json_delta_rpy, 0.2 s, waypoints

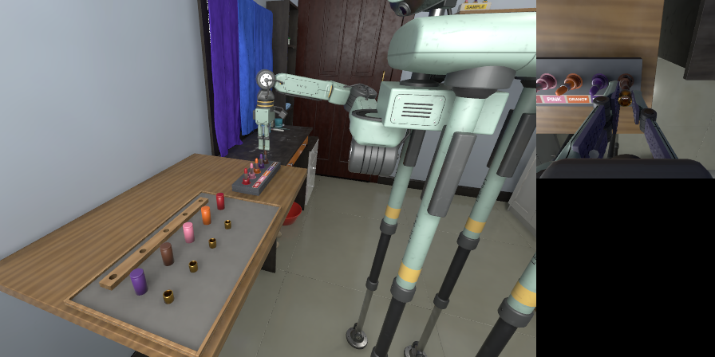R 598 -244 108, 0 0 -100, -4 -100 0, 16. Base. Camera 313 681 419, 25 -87 -43, -96 -29 1

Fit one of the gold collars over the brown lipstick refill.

{"arm": {"position": {"x": 0.0, "y": 0.0, "z": -10.0}, "grip": 0.09}, "base": {"forward": -0.1, "left": -0.1, "turn_left": 0.0}}
